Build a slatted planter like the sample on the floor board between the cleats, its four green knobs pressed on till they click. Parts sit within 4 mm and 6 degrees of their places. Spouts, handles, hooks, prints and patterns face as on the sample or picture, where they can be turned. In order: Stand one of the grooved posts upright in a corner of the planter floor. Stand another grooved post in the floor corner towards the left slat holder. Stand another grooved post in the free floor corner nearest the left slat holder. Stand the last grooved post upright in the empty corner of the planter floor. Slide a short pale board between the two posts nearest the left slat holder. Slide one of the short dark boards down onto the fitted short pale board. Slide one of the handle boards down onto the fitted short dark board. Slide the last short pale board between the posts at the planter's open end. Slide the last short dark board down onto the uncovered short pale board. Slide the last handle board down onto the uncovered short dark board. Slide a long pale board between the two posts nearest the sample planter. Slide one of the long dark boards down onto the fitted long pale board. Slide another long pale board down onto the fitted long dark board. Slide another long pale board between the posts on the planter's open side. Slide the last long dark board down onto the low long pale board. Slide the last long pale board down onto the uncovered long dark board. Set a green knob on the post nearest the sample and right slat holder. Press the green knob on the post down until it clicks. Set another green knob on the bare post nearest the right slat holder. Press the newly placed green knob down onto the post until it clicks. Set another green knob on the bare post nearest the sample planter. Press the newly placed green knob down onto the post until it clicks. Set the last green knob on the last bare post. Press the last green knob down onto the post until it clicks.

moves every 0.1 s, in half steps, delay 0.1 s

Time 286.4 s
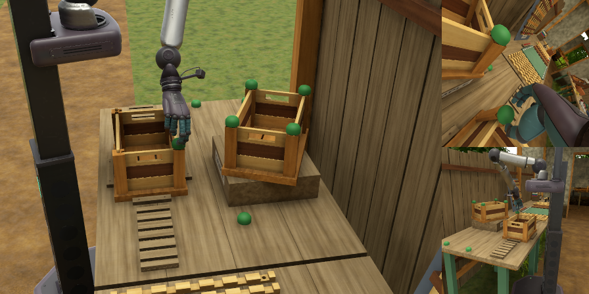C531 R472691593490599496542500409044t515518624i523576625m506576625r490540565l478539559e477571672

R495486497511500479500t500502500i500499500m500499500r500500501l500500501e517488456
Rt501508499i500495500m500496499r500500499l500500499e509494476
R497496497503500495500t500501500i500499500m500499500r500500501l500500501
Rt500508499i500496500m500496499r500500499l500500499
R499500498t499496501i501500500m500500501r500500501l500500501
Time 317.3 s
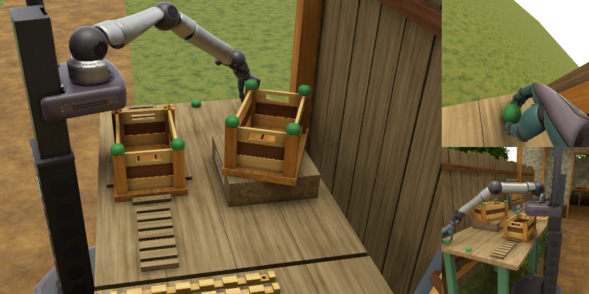C531 R531731756500600500555500583034t515521624i524569625m507569625r490542556l478542551e454627700

R456390440500476500500
R449386433500472500500
R447386430500470500500
R447386430500470500500
R447388430498470501500
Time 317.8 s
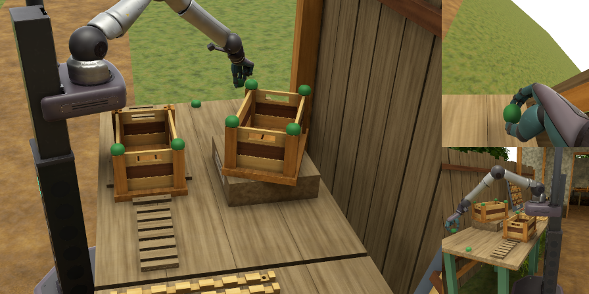C531 R521709744501600501539499592034t515521624i524569625m507569625r490543556l478542551e450600695

R445394425498470501500
R443402422498470501500
R439416415498470501500
R435428411498470501500
R430446405500470503500
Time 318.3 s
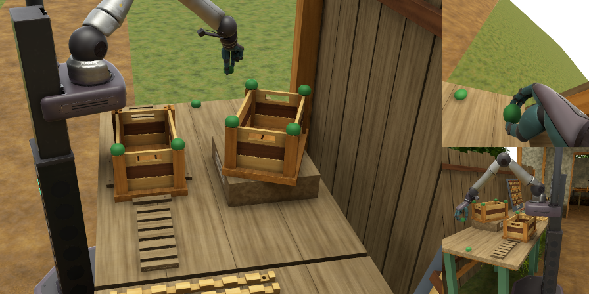C531 R509690728501600500519499598034t515521624i524569625m507569625r490543556l478542551e443580685

R426460400500470503500t503520496m499492498
R421474394498472501500
R417486390500472500500
R416496385500470500500
R414502384498470501500
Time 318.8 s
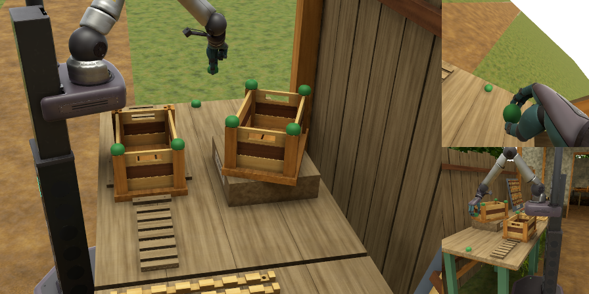C531 R493684708501600501499499600034t516521625i524569625m506569625r490543556l478542551e438568675

R414506384498470501500
R414508384498470501500
R414512384498470501500
R413514385498470501500
R414518387498470501500
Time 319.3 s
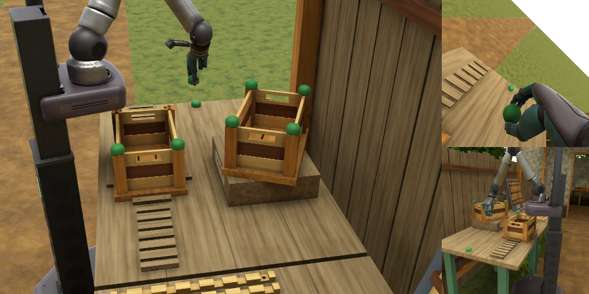C531 R476686685501600501478500598034t516521625i524569625m506569625r490543556l478542551e437562666

R415520388498472501500
R423520397498474501500
R431518409498478501500
R448514431498482501500
R464510452501488502500t501520495
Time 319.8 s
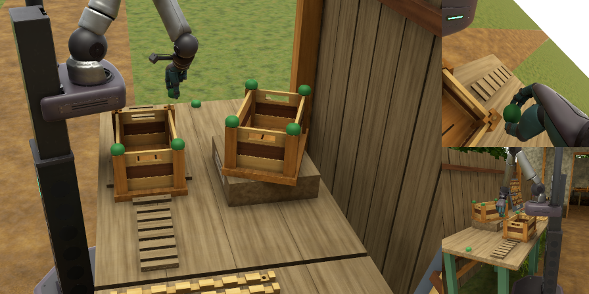C531 R461690666501600500461500592034t516521625i524569625m506569625r490543556l478542551e440561661

R479506473
hold
R498500494498498501500
hold
R499498498
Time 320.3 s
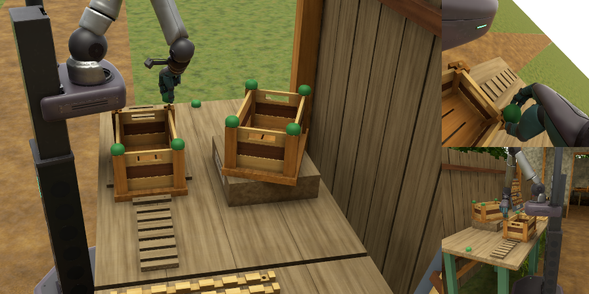C531 R458691663500600501458499591034t515521624i524569625m506569625r490543556l478542551e441561660

hold
R497500497
R499502496
R499506493
R499508490
R499510490
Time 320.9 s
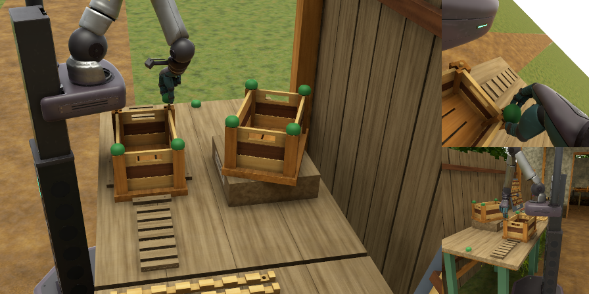C531 R458692662500600500458500591034t515521624i524569625m506569625r490543556l478542551e442562660

R502512496
R501516502
R502516506
R501516504
R500514500t500520495
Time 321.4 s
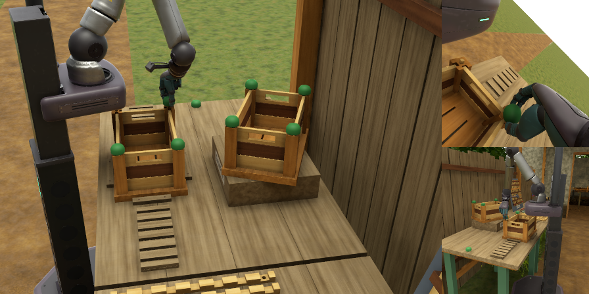C531 R459695662499600500458500591034t515521624i524569625m506569625r490543556l478542551e445564662

R497512497
hold
hold
hold
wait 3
R500500497
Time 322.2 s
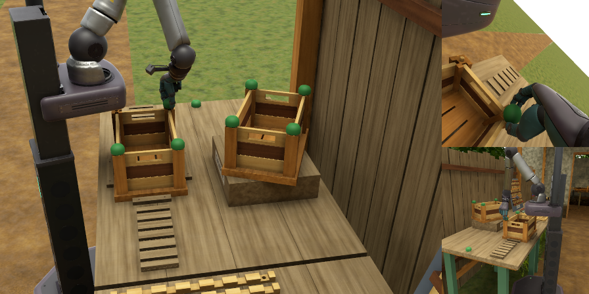C531 R459697662500600500458500591034t514521624i524569625m506569625r490543556l478542551e447566662

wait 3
Rt501510498i499495499m500496499
Rt499500500i500499500m500499500
Rt500498500i500502500m500502500
Rt500496500i500504500m500504500
Rt501496500i500506500m500506500r500499502l500499501
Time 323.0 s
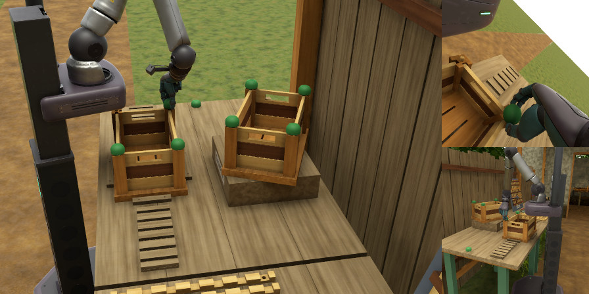C531 R459697662500600500458500591039t514518624i524572626m506572625r490543556l478542551e447566662

Rt501497500i500506500m500506500r500497503l501497503
Rt501500500i500503500m500503500r500498506l500498505
Rr500499504
R499496498r500500503l500500502
R499490498t500501500r500500502l501500502
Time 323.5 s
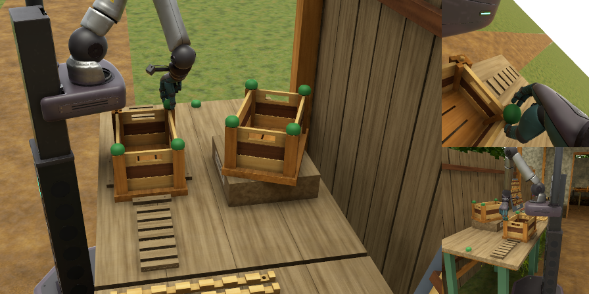C531 R459696662500600500458500591045t515517624i524577626m506577626r490541561l478539556e447566662

R499478498r500500502
R496466498r500500502
R496462498499500498500t500503500i500498500m501498500r500500503l500500503
R496466498t501509499i500495499m500495499r500500501l500500501
R499476498t500504500i500498500m500498500r500500502l500500502
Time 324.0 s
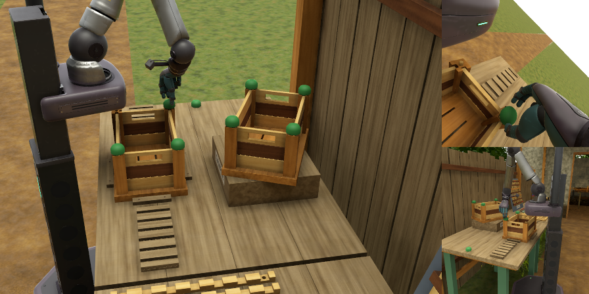C531 R459691662500600500458500591040t515520624i524575625m506575625r490540565l479539559e441561660

Rt501510498i500495499m500495498r500500499l500500499
Rt499498500i500499500m501500500r500500501l500500501
hold
Rt499495501m500501501
hold
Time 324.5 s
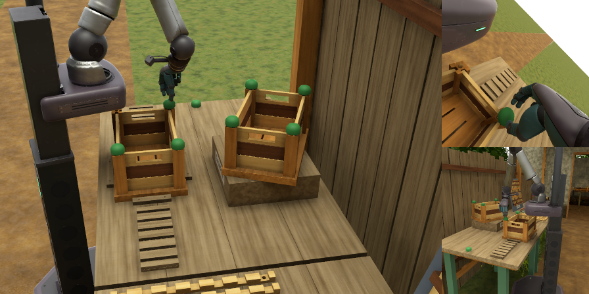C531 R459689662500600500458500591036t515521624i524572625m507573625r490540566l478539560e439560659

Rt500505500i500495500m499495500
Rt500512500i500489500m500488500
Ri500489500
Rt501509498i499497499m500496499r500500499l501500499
Rt500502500i500497500m500497500r500500501l501500500
Rt501509497i499495499m500495498r500500499l500500499
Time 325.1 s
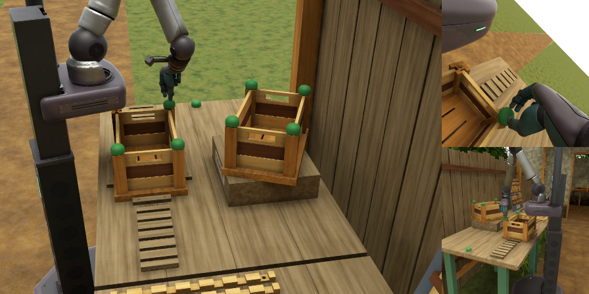C531 R459689662500600500458500591014t515533623i523562625m506562625r490540565l479539559e439560659

Rt502521492i499487496m499487495r500500497l500500498
Rt500502500i500499500m500498500r499500500l500501500
Rt501508498i499497499m500496499r500500499l500500499
R497506497t499490504i500505502m500505503r500500502l500500501
R497514497t499491503i501504502m500505502l500500501
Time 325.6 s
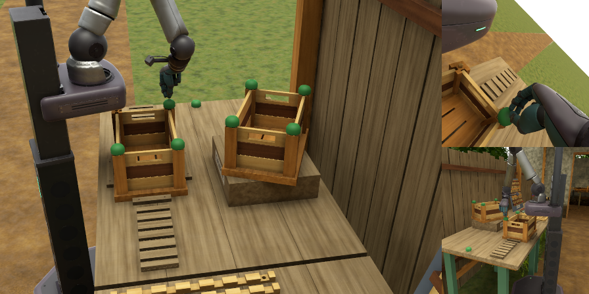C531 R459689662500600500458500591000t516544621i523556624m506555623r490540564l479539558e439560659

R497526497501500502500
R497532497
R497530497
R497532497
Rm500502502
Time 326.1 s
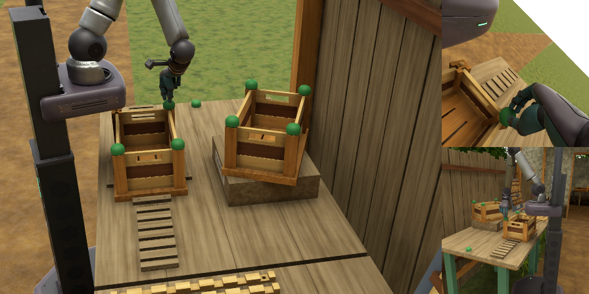C531 R458692662500600500458500591012t516533624i524561626m506560624r490540566l478539559e443562661

hold
hold
Rt499500501m501502503
Ri500499499m501503502
Rt500504499i499497499m500501501r500500499l501500499
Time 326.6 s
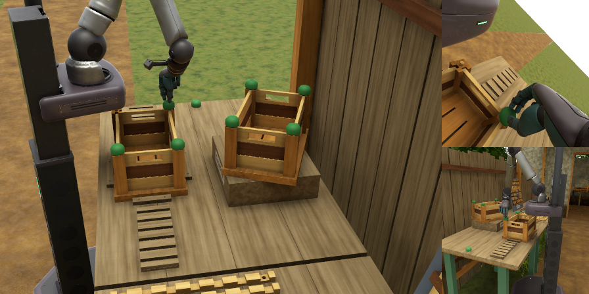C531 R458692662501600500459500591012t516533624i524560625m506560624r490540566l479539559e442562661

R500526497
R499516498t499501500i499500500m500501501r499500500l501500500
R502500506t499489501i500512500m500512502r500500501l500500501
R506478519501498502500t499480501i501516500m500519502
R511460543501494502500t499477501i501519500m500522502
R515448572501490502500t500486500m500511500
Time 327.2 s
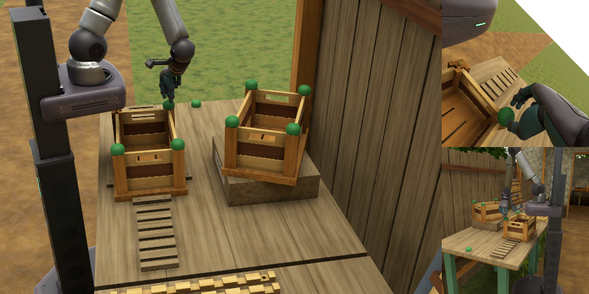C531 R459690665500600500458500591044t515517625i524575625m506577626r490540566l479539560e439561660

R521452596500486500500t500496500
R523462618500484500500
R528472629502482499500
R529478637502482499500
R529486637503482500500
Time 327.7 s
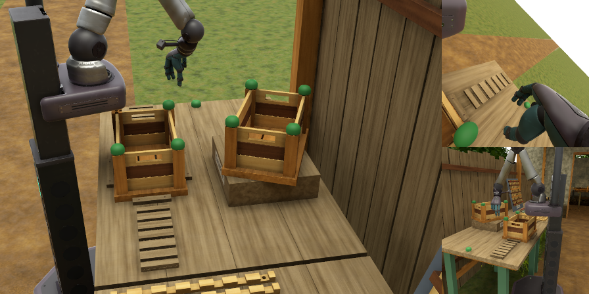C531 R465682688500600500448500585053t515513625i524581625m506581625r490540566l479539560e432559665

R528492635503482500500
R525502632503482500500
R526514626502482499500
R525530619502482499500
R522546611502482499500
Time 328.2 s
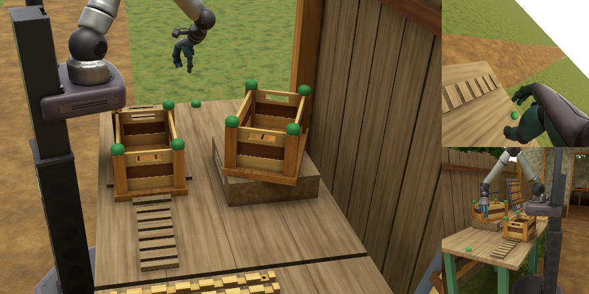C531 R470683715500600500437500578053t515513625i524581625m506581625r490540566l479539560e434567677

R522564601502482499500
R518582590502482499500
R517598581502482499500
R515610575502482499500
R515616569502482499500
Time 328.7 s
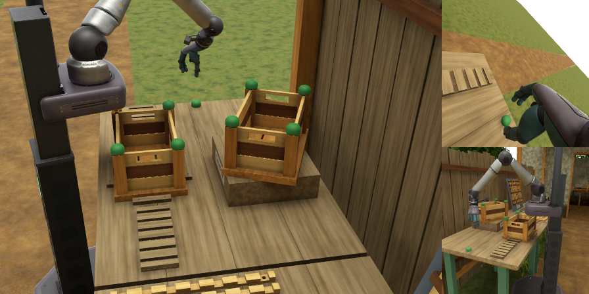C531 R475700734500600500427500569053t515513625i524581625m506581625r490540566l479539560e443586691

R514620568503482500500
R513616563503484500500
R513606558502486499500
R511586546502488499500
R506562532
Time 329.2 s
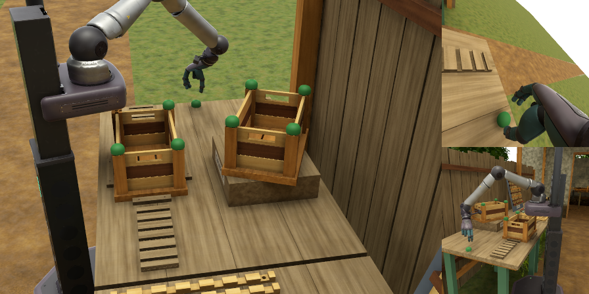C531 R478723748500600500420500560053t515513625i524581625m506581625r490540566l479539560e449610700

R503538519502494499500
hold
hold
hold
hold
R499512496
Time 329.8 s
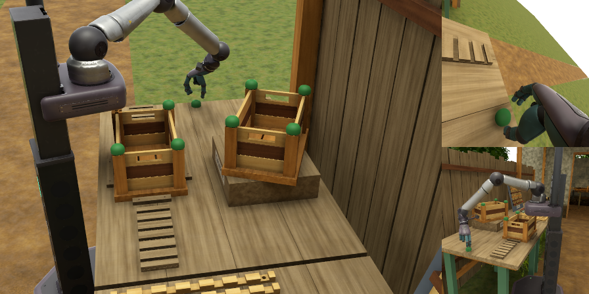C531 R478728750500600500419500558053t515513625i524581625m506581625r490540566l479539560e450616701

R500526494
R500542494
R500548494t500507500i499495500m500495500
R499546496
R499536496501500502500i500495500m500495500
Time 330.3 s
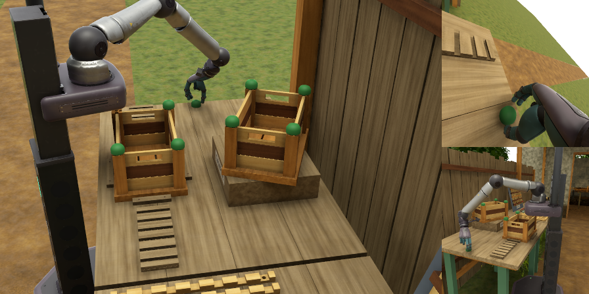C531 R479736750500600500419500558045t515517625i524577625m506577625r490540566l479539560e452622701

Rt500505500i500495500m500495500
R499508498t500504500i500495500m500495500
R499502498500500500500t500504500i500495500m500495500
Rt500501500i500499500m500499500
Rt501508498i500497499m500498499r500500499l500500499
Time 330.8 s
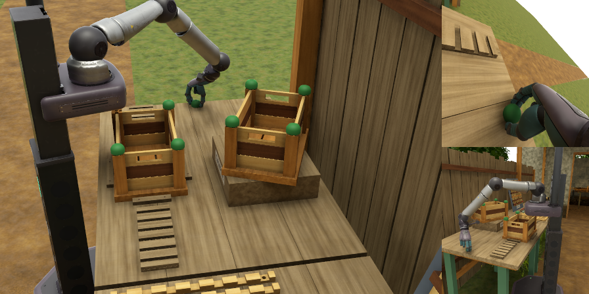C531 R479739750500600500419500558037t515521625i524572626m506572625r490540566l479539560e453625701

Rt501516496i499494499m500495498r500500497l500500497
Rt502519495i499492498m500492497l501500497
Rt501517496i499491498r500500497
Rt501517496i499489498m500491498r500500497l501501498
Rm500491498l500500498
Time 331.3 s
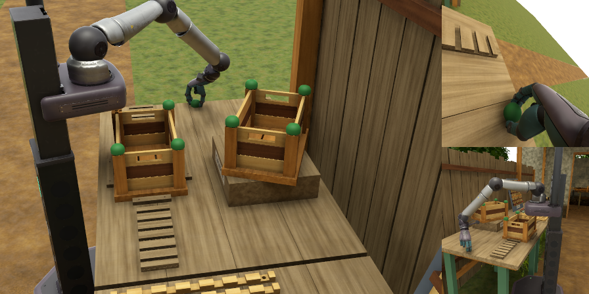C531 R479739750500600500419500558033t515524624i524572625m506572625r490540562l479540556e452625701

R499492498r500500497l500500498
R499484498r500500497l500500498
R499466498
R499448496r500501497l500501498
R499436496
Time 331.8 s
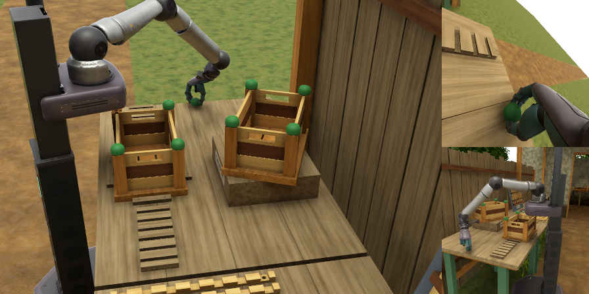C531 R479735750500600500419500558033t515524624i524572625m506571625r491540558l479540553e452621701

R499434496
R499444498r499501499l500501498
R499456498
R499472498
R500484497r500502499
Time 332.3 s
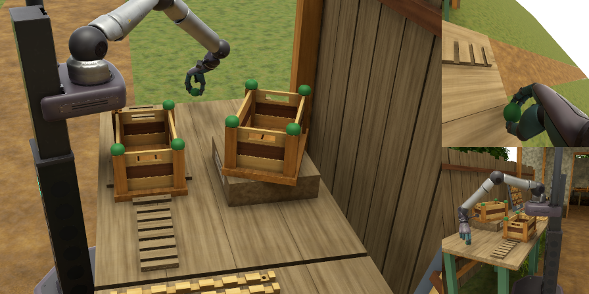C531 R478724750500600501419500558033t515524624i524572625m506571625r490542556l478542551e450613701

hold
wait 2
R497496497
R497486497e503488497
R499474498e503474497
R500458497e504460499
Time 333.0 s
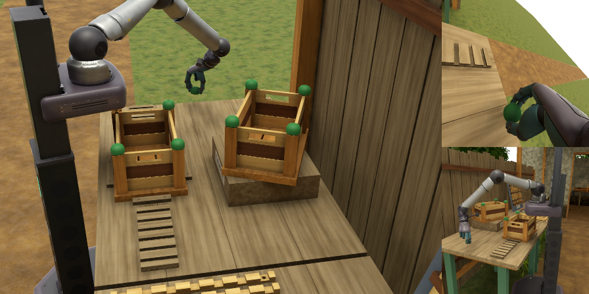C531 R478723750500600500419500558033t515524624i524572625m506571625r490543556l478542551e450611700

R500444497e503448500
R500432497e500438500
R499424498e499432498
R499426498e497432500
R497432497e499438498
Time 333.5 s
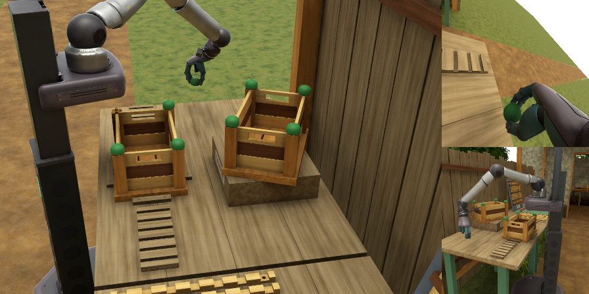C531 R479711750500600500419500558033t515524624i524572625m506571625r490543556l478542551e450598700

R497442497e500446500
R499444496e500448500
R500444497e500448500
R500444497e500448500
R499442498e500446500
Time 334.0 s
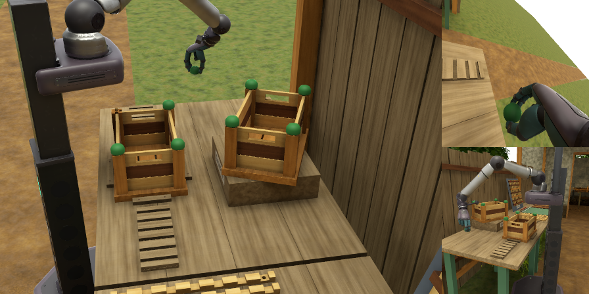C531 R479698750500600500419500558033t515524624i524572625m506571625r490543556l478542551e450587700

R497442497e500446500
R499442498e500446500
R499442496e500446500
R500444497e501448502
R499452496e501452502
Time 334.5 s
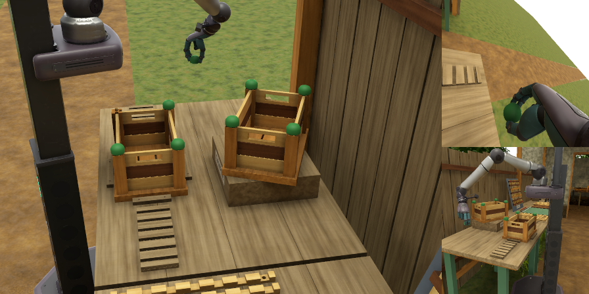C531 R479687750500600500419500558033t515524624i524572625m506571625r490543556l478542551e450575700

R499464498e503464500
R499478498
hold
hold
R499496496t503517496i498490498
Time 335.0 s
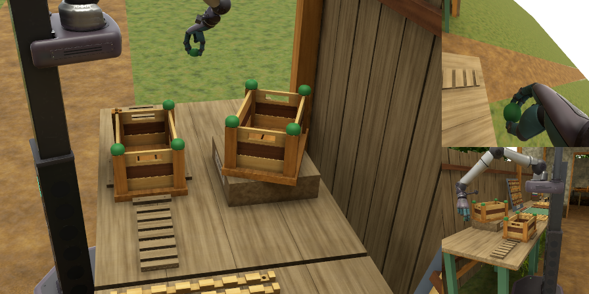C531 R479682750500600500419500558033t515524624i524572625m506571625r490543556l478542551e450570700

hold
hold
hold
R492494488500498500500
R485492476500494500500
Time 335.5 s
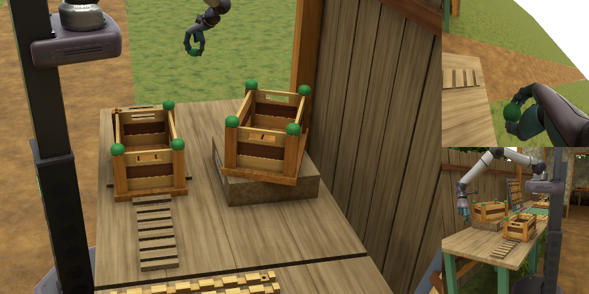C531 R478682750500600500419500558033t516523624i523572625m506571625r490543556l478542551e450570700

R469486453500486500500t500517496
R454482429500478500500
R438478405500472500500
R428476390500468500500
R420478381499464498500
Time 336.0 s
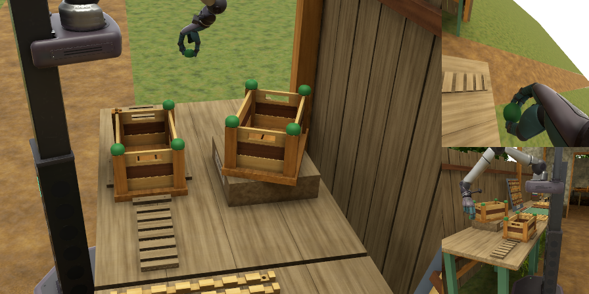C531 R471679738500600500412500547033t515523624i523572625m506571625r490543556l478542551e446560698

R417480378499462498500
R418484375500462500500
R418486375498462501500
R418490375498462501500
R418494375498462501500
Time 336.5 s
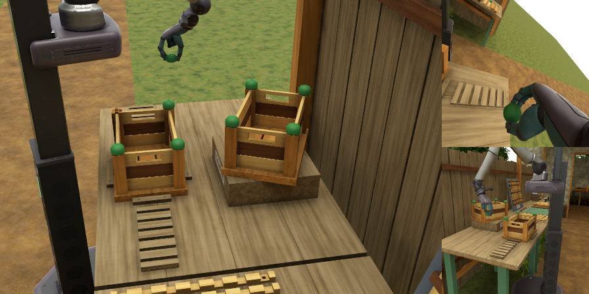C531 R454676714501600501403500523033t515523624i523572625m506571625r490543556l478542551e440547695

R416498377498462501500
R416504377498462501500e487472488
R417510378500462500500
R419518380500464500500
R422526380500464500500
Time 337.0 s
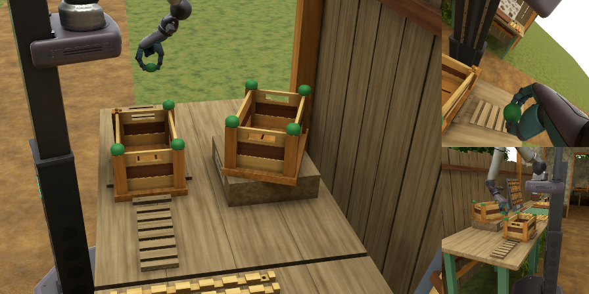C531 R438676689500600501400500497033t515523624i523572625m506571625r490543556l478542551e437541693

R421534383497464500500
R421544383497462500500
R424550386497462500500
R429550395500466500500t500517496
R438544408500470500500
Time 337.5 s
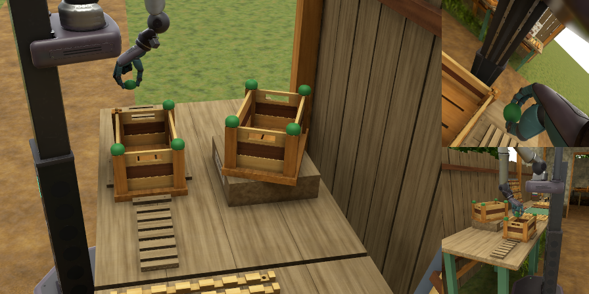C531 R422685666501600500404500471033t515523624i523572625m506571625r490543556l478542551e441549696

R454534429500478500500
R468522451498484501500
R481512472
hold
hold
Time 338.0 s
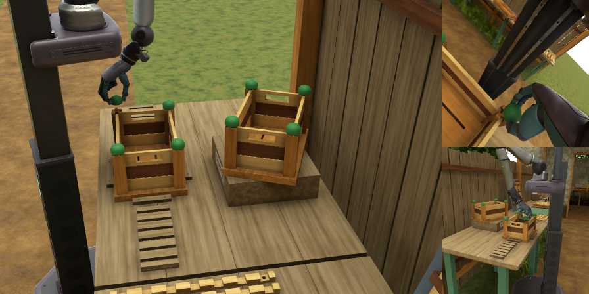C531 R414691655500600500409500458033t515523624i523571625m506571625r490543556l478542551e446557697

hold
hold
R503502497
R505506496
R507510496
R507514496
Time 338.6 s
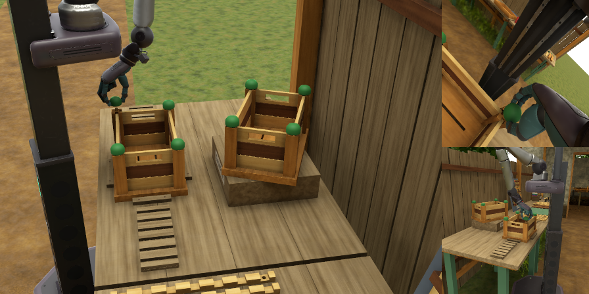C531 R414692654500600500409500458033t515523624i523571625m506571625r490543556l478542551e446558698

R504514499502500499500
R497516500
R493516501
R490516501
R494516500
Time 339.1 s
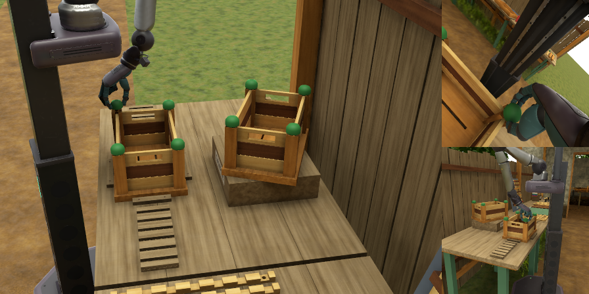C531 R414695655500600500409500458033t514523624i523572625m506571625r490543556l478542551e448561698

R499514498
R502510496
R502504496
hold
hold
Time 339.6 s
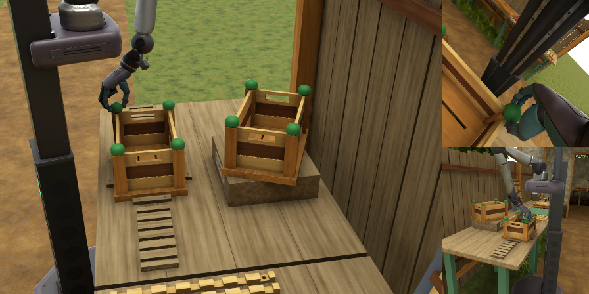C531 R414697655500600500409500458033t514523624i523572625m506571625r490543556l478542551e449563698

Rt501513497i499492498m500494498
Rt500504499i500497499m500498499
Rt500499500i500501500m500501500
Rt500497500i500503500m500503500
Rt500496500i500505500m500505500
hold
Ri500502500m500502500
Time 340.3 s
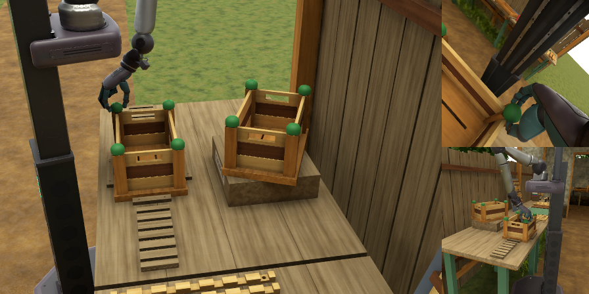C531 R414697655500600500409500458041t514520624i524575625m506575625r490543556l478542551e449563698

Rr500498504l500499503
Rt501499500r500499503
R499492498r500498507l501498506
R497484497r500499504l500499503
R499470496r500500504
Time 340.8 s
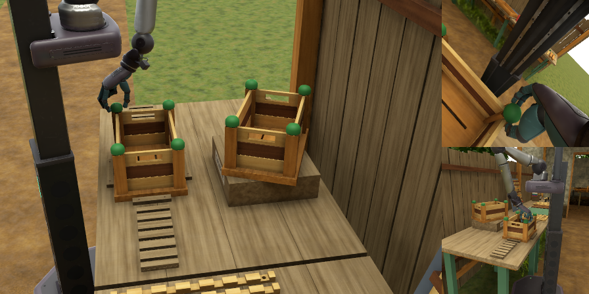C531 R414696655500600500409500458044t515518624i524577625m506576625r490541561l478540555e449562698

R498462494t500503500i500496500m500497500r500499504l500500504
R498462494t500505500i500498500m500498500r500499503l501500503
R496468495t500503500i500497500m500497500l501500503
R498480494t500505500i500498500m500497500
Rt500499500i500501500m501500500r500500501
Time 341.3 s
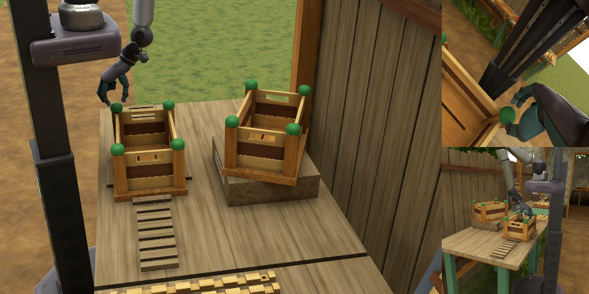C531 R414690654500600500409501458037t515521624i524574625m506573625r490540565l479539559e445555697

Rt500506499i500497499m500497499r500500499l500500499
Rt500498500i500500501m500501500r500500501l500499500
Ri500499500
Rr500500501l500500501
Rt500510501i500489500m500489501
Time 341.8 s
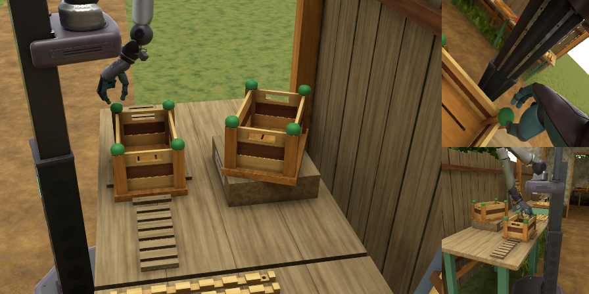C531 R414689654500600500409500458036t515521624i524572625m506573625r490540566l479539559e445555697

Rt500511500i500489500m500489500
Rt500506500i500495500m500495500
Rt501512497i499494499m500495498r500500499l501500499
Rt500502500i500498500m500497500l501500500
Rt501509497i499494498m500494498l500500499
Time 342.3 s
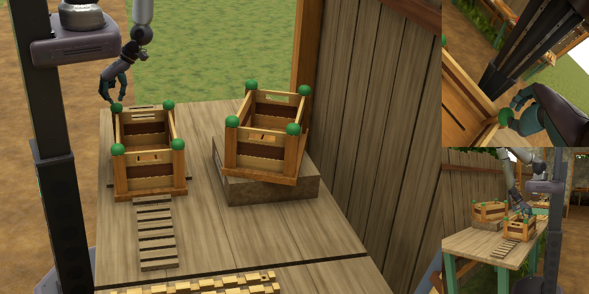C531 R414689654500600500409500458011t516536623i523561625m506562625r490540566l479539559e445555697

Rt502519492i498489496m500489495r500500497l500500498
Rt500503499i500498499m500498499r499500500l500500499
R499504498t500507498i500496499m500497499r500501498l500500498
R499510498t499487504i501507502m500506503r500500502l500500502
R497520497501500502500t499490504i501505502m500505503e518524500
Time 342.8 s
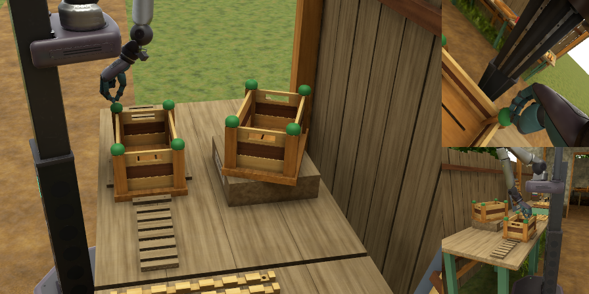C531 R414690654500600500409500458000t516543621i523556623m506556623r490540564l479539558e445555697

R499530496e527534500
R499532493e527538500
R500530494t500499500e523536502
R500532497e518536503
R500532500e515536505
